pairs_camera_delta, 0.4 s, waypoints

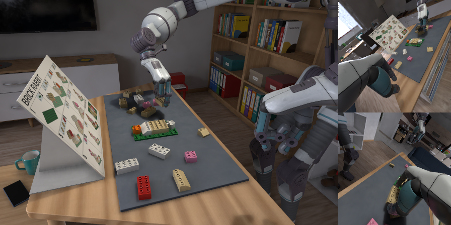R -32 -56 954, 1 89 46, 47 40 -78, 36, tips 21 20 153, 22 97 154, 9 56 78. L 232 71 497, 0 88 47, 97 11 -20, 3, tips 21 -41 153, 24 -75 155, 9 -54 93. Camera 471, 1 -88 -47

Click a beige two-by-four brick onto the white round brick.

R: position x=+17 y=+43 z=-85 rotation rx=-0.7 ry=+7.8 rz=+4.3 grip=-15 thumb thumb_x=+3 thumb_y=+31 thumb_z=-7 index index_x=+4 index_y=-32 index_z=-7 middle middle_x=+0 middle_y=+0 middle_z=+0 | L: position x=+0 y=+0 z=+0 grip=+1 thumb thumb_x=+0 thumb_y=+1 thumb_z=+0 index index_x=+0 index_y=+0 index_z=+0 middle middle_x=+0 middle_y=-1 middle_z=+0
